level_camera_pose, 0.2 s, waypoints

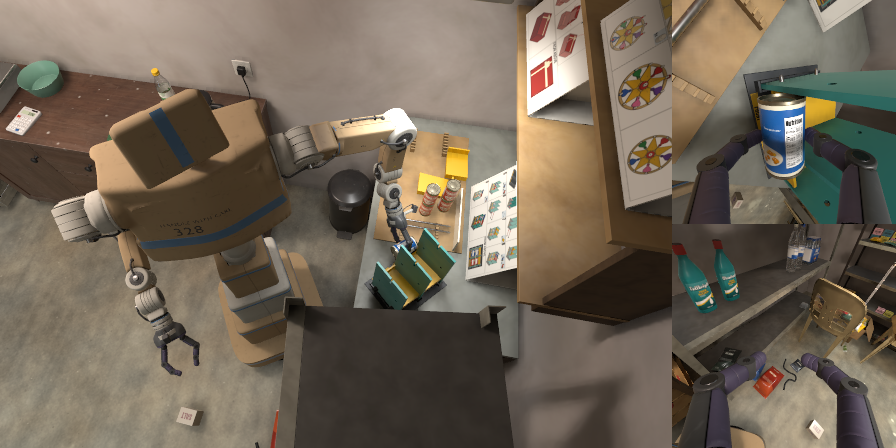R -480 1316 148, 41 52 -75, -86 -6 -51, 40, tips 0 -29 146, 0 28 147. L 231 1370 576, 28 81 -51, 41 -59 -70, 44, tips 0 30 145, 0 -31 146. Base. Camera 2306, -1 90 44, 100 1 0
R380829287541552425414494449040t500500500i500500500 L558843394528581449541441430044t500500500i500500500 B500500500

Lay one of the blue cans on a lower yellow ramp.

Rt500501500i500501499 L559842391530581450544441432030t500470488i500545479
